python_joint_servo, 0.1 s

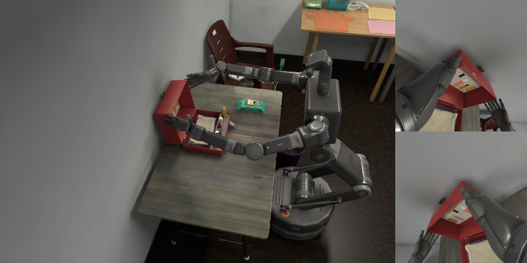R joints 80 23 -47 41 107 -42 47, 784 -143 1016, 20 98 -7, 92 -21 -33, 30, tips 55 104 74, 27 143 97, 4 154 102, -17 145 97, -40 123 85. L joints 79 22 -42 42 101 -44 49, 783 142 1015, 20 -98 -8, -92 -21 34, 30, tips 56 -104 75, 27 -144 97, 4 -153 102, -17 -145 98, -39 -120 88. Torso joints 215. Base. Camera 315 1461 2257, 20 -68 -71, -97 -24 -4
right.servo_j([1.393, 0.406, -0.814, 0.715, 1.860, -0.736, 0.824])
right.gripper.move(0.030)
right.move_thumb(0.055, 0.104, 0.074)
right.move_index(0.027, 0.143, 0.097)
right.move_middle(0.004, 0.154, 0.102)
right.move_ring(-0.017, 0.145, 0.097)
right.move_little(-0.040, 0.123, 0.085)
left.servo_j([1.372, 0.387, -0.732, 0.725, 1.758, -0.764, 0.851])
left.gripper.move(0.030)
left.move_thumb(0.056, -0.104, 0.075)
left.move_index(0.027, -0.144, 0.097)
left.move_middle(0.004, -0.153, 0.102)
left.move_ring(-0.017, -0.145, 0.098)
left.move_little(-0.039, -0.120, 0.088)
torso.move(0.215)
base.move(0.000, 0.000, 0.000)

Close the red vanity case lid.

right.servo_j([1.391, 0.405, -0.819, 0.728, 1.853, -0.729, 0.837])
right.move_ring(-0.017, 0.145, 0.098)
left.servo_j([1.370, 0.387, -0.737, 0.736, 1.751, -0.758, 0.864])
left.move_thumb(0.055, -0.104, 0.075)
left.move_ring(-0.017, -0.145, 0.097)
left.move_little(-0.040, -0.123, 0.085)
